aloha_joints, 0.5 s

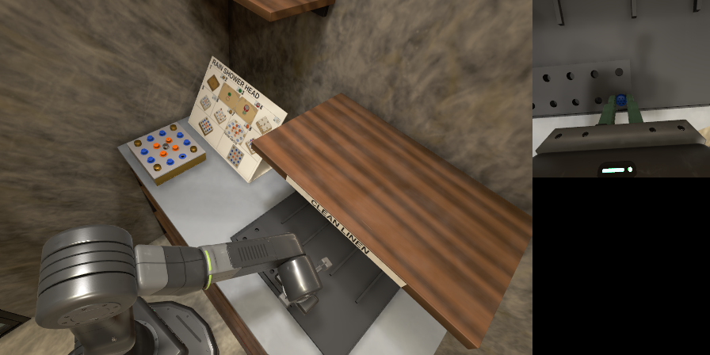R joints 30 24 88 3 59 -21, 448 -283 36, 15 -3 -99, -18 -98 0, 19. Torso joints 290. Base. Camera 216 -278 803, 52 32 -79, 63 -77 10
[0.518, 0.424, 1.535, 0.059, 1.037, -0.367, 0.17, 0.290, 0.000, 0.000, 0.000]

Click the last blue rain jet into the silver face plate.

[0.474, 0.359, 1.494, 0.049, 1.141, -0.314, 0.00, 0.290, 0.000, 0.000, 0.000]
